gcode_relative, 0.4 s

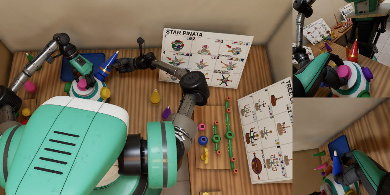R 521 11 155, -27 96 -2, 59 15 -79, 38, tips 16 19 124, 24 71 126, 6 73 125, -10 43 56, -22 42 51. L 406 119 209, -28 14 -95, 47 88 -1, 42, tips 15 -19 124, 24 -73 125, 7 -78 125, -10 -43 56, -22 -42 51. Base. Camera -131 -160 1312, 38 0 -92, -2 -100 0

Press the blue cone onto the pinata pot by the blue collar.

T1 G91 G1 X-5.4 Y6.4 Z-2.8 A0.0 B0.0 C0.0 S23.3
T1 M100 (thumb) -1.2 0.7 0.0
T2 G91 G1 X0.0 Y0.0 Z0.0 A0.0 B0.0 C0.0 S27.0
